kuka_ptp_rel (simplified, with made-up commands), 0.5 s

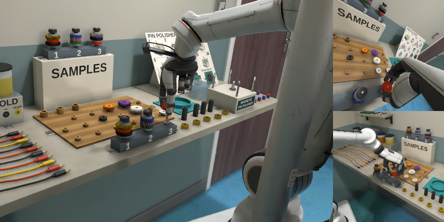R joints -11 -20 128 -43 51 37, 501 28 90, 0 0 -100, 92 -40 0, 31, tips 20 40 176, 34 92 177, 9 93 178, -14 61 79, -31 60 72. Torso joints 394. Base. Camera -360 558 463, 80 -49 -36, -49 -87 10

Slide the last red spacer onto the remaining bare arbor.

PTP_REL {A1 -0.04, A2 0.39, A3 0.69, A4 -0.27, A5 -1.10, A6 1.15}
GRIP(16.1)
